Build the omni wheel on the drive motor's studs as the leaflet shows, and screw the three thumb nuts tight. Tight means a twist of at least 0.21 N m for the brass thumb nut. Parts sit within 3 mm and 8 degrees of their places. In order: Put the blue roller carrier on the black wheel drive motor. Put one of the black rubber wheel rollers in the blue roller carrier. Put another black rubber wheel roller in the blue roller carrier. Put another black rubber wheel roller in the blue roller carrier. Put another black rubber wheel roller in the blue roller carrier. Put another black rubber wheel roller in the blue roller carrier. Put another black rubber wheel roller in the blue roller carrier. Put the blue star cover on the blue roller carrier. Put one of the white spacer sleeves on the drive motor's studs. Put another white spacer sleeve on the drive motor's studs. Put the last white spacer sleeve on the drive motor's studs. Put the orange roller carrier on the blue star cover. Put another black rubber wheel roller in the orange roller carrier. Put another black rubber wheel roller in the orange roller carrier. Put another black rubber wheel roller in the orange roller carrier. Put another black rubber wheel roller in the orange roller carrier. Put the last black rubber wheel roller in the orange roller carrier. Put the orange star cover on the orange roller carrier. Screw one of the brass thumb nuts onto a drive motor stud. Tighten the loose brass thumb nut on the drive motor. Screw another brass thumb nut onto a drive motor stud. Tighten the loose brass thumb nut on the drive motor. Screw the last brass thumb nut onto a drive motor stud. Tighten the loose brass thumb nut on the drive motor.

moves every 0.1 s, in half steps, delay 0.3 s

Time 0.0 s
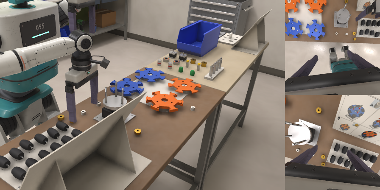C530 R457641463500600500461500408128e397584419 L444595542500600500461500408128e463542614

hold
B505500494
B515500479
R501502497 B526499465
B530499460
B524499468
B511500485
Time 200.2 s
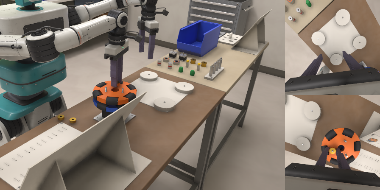C530 R483632504500600500476500403034e431576452 L514623570500600500545500411087e478571634

R498500501500498500500
R498500501500500500480
R500500500
hold
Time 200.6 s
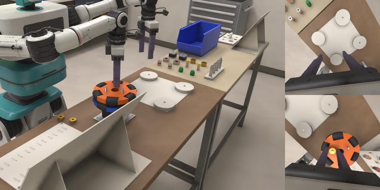C530 R483632504500600500513500401034e431577452 L514623570500600500545500411087e478571634

hold
hold
hold
R500500500500508500500
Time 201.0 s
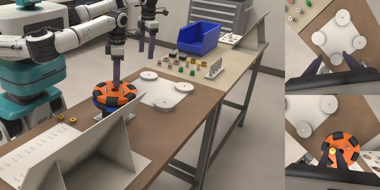C530 R483632504500600500513500401026e431577452 L514623570500600500545500411087e478571634

R500500500500546500500
R500502500500586500500
R500500500500602500500
R500500500500604500500
R500500500500606500500
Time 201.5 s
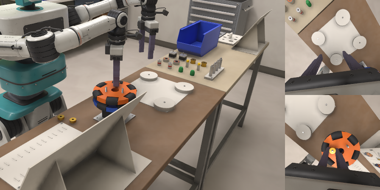C530 R483632504500600500497500400026e431576452 L514623570500600500545500411087e478571634

R500500500500606500500
R500500500500606500500
R500500500500606500500
R500500500500604500500
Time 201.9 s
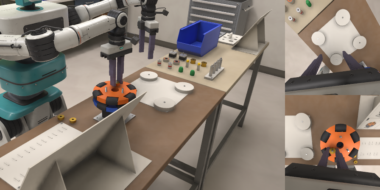C530 R483632504500600500426500432026e431575452 L514623570500600500545500411087e478571634

R500500500501604502500
R500500500501606502500
R500500500501606502500
R500500500501606502500
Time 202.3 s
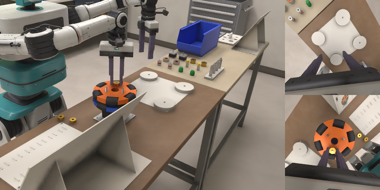C530 R483632504500600500400500507026e430574451 L514623570500600500545500411087e478571634

R500500500501606502500
R500500500501606502500
R500500500501606502500
R500500500501606502500
